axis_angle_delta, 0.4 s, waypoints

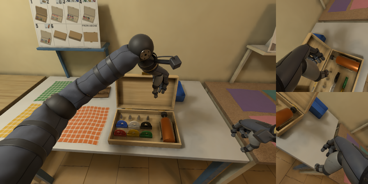R 383 -371 152, -1 0 -100, 100 0 -1, 27, tips 15 18 124, 15 76 125, 6 44 75, -10 40 66, -22 39 59. L 530 -76 263, -11 -1 -99, -77 63 8, 30, tips 15 -24 125, 21 -70 125, 4 -69 125, -12 -70 121, -27 -72 109. Base. Head 1 38. Camera 136 2 574, 79 2 -62, 3 -100 0

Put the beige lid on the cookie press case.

right position: 0.0 0.0 0.0; gripper: 2.7; thumb: 0.0 0.0 0.0; index: 0.0 -0.1 0.0; middle: 0.0 0.0 0.0; ring: 0.0 0.0 0.0; little: 0.0 0.0 0.0
left position: 10.8 3.0 4.3; rotation: 0.05 -0.07 1.00 24.9; gripper: 3.0; thumb: 0.0 0.0 0.0; index: 0.0 0.0 -0.1; middle: 0.0 0.0 0.0; ring: 0.0 0.0 0.0; little: 0.0 0.0 0.0
base: 0.0 0.0 0.0
